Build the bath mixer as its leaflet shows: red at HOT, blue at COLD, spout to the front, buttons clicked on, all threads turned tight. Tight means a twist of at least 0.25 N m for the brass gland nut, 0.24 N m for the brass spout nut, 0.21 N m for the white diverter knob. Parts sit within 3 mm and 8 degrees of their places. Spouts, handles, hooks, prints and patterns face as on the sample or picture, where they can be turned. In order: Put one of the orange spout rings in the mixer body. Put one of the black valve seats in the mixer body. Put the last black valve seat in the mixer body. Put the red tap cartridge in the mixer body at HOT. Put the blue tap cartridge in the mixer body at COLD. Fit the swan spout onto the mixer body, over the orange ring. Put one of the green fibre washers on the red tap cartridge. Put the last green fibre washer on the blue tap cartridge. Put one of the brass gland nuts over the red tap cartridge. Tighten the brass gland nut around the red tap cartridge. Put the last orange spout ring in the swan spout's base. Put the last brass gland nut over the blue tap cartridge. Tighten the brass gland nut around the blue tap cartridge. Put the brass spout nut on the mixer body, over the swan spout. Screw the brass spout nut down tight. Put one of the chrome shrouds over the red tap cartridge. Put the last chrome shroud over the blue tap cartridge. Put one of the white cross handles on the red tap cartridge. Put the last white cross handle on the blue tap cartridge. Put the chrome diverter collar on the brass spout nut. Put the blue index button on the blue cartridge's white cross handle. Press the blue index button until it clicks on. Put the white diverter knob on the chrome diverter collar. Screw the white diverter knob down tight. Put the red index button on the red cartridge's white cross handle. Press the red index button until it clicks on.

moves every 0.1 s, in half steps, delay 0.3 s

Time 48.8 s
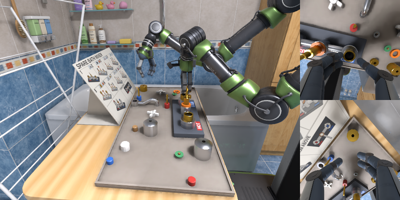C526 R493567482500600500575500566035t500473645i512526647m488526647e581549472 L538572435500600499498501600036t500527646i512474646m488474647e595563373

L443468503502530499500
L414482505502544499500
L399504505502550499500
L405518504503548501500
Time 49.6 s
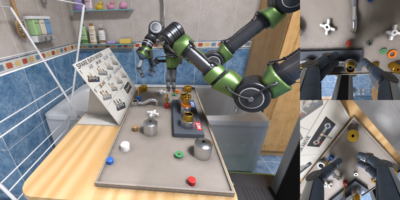C526 R493567482500600500575500566035t500473645i512526647m488526647e581549472 L520570437500600500528500596054t500536646i512466646m488465647e580553377

hold
hold
hold
hold
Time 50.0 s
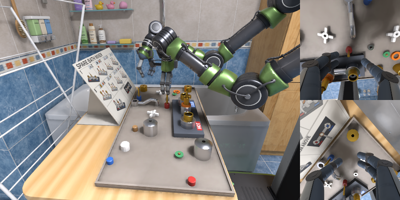C526 R493567482500600500575500566035t500473645i512526647m488526647e581549472 L518573437500600500532500595054t500536646i512466646m488465647e579552377

L501516497502500499500t500496500i500504500m500504500
L500536496t500495500i500505500m500505500
L500558496t500495500i500505500m500505500
L500568496t500495500i500505500m500505500
L501572497t500495500i500505500m500505500
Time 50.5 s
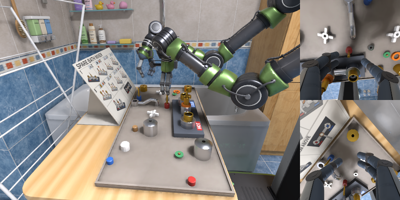C526 R493567482500600500575500566035t500473645i512526647m488526647e581549472 L518574437500600500532500595050t500534646i512467646m488467647e579553377

L501566497t500495500i500505500m500505500
L502552499t500494500i500505500m500505500
L504536499t500494500i500505500m500505500
L502520499t500494500i500505500m500505500
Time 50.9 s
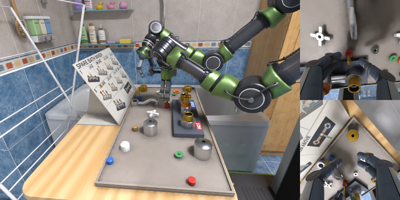C526 R493567482500600500575500566035t500473645i512526647m488526647e581549472 L518584437500600500532500595038t500528646i512473646m488473647e581555375

Lt500494500i500505500m500505500
L501502497t500494500i500505500m500505500
Lt500494500i500505500m500505500
Lt500499500i500505500m500502500
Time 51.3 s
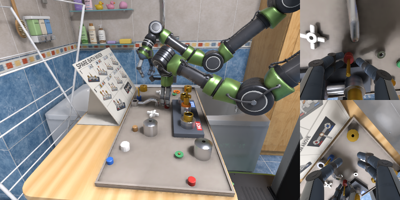C526 R493567482500600500575500566035t500473645i512526647m488526647e581549472 L518590437500600500532500595025t500521646i512479646m488479647e582556375

Lt500495498i500503499m500503499
Lt500486494i500509496m500510496
Lt500477489i500515493m500517493
Lt500476488i500518493m500519492
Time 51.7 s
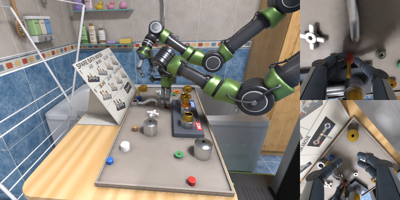C526 R493567482500600500575500566035t500473645i512526647m488526647e581549472 L518590437500600500532500595019t500518646i512483647m488482647e583556375

hold
Li500518493m500519492
Lt500479490
L501494497
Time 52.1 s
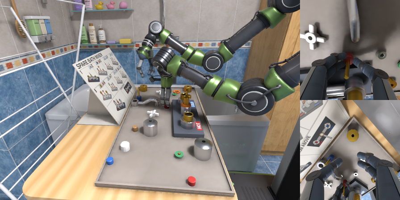C526 R493567482500600500575500566035t500473645i512526647m488526647e581549472 L518590437500600500532500595015t500515644i512483646m488482646e583556375

L502474495
L505450490500496500500
L510422470500482500500
L518404446500468500500
L527400415500452500500
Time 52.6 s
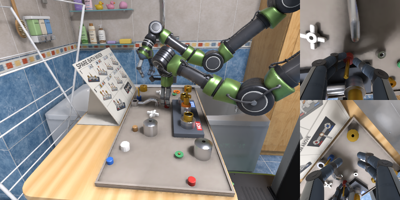C526 R493567482500600500575500566035t500473645i512526647m488526647e581549472 L518588436500600500532500595015t500515644i512483646m488482646e582556375

L536406388500442500500
L542420370500436500500
L546434358500432500500
L547446354499428498500
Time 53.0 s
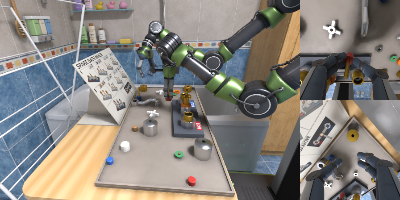C526 R493567482500600500575500566035t500473645i512526647m488526647e581549472 L521573426500600501513499599015t500515644i512483646m488482646e585559370

L548458353499426498500
L543470366499430498500
L538484387499438498500
L527502421499456498500
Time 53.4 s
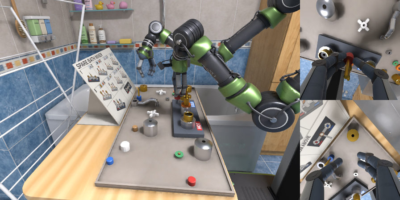C526 R493567482500600500575500566035t500473645i512526647m488526647e581549472 L527564405499600501476499597015t500515644i512483646m488482646e591565361

L516514451499472498500
L508516476
hold
L503504497498498501500
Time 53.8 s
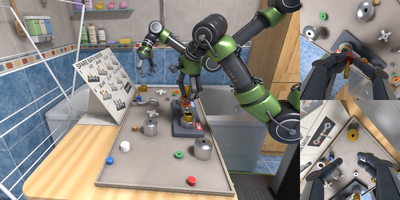C526 R493567482500600500575500566035t500473645i512526647m488526647e581549472 L532563391500600501451499587015t500515644i512483646m488482646e598569355

hold
hold
L502498499
hold
